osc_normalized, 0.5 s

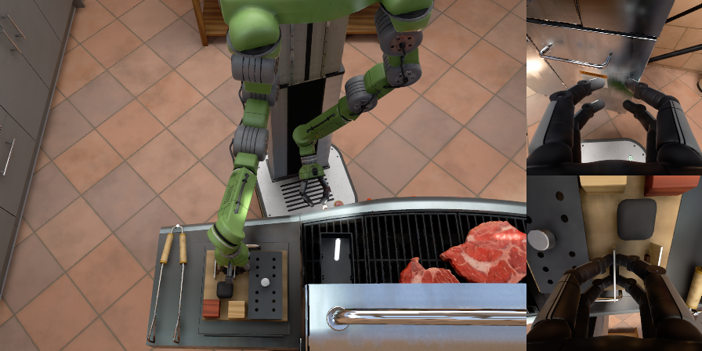R 495 -389 954, 7 -2 -100, -27 -96 0, 0, tips 18 -6 146, 18 7 146, -18 7 147, -18 -7 147. L 255 -43 668, 86 -5 -50, -6 -100 0, 28, tips 18 22 147, 18 -22 147, -18 -22 147, -18 22 147. Base. Camera 868 -337 2318, -42 7 -90, 25 97 -4

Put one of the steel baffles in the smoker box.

[0.004, 0.024, 0.209, 0.001, -0.001, 0.014, 1.00, 0.000, 0.065, -0.051, 0.000, -0.099, -0.089, 0.000, -0.092, -0.094, 0.000, 0.094, -0.089, 0.000, 0.000, 0.000, 0.000, 0.000, 0.000, 0.56, 0.000, 0.000, 0.000, 0.000, 0.000, 0.000, 0.000, 0.000, 0.000, 0.000, 0.000, 0.000, 0.000, 0.000, 0.000]
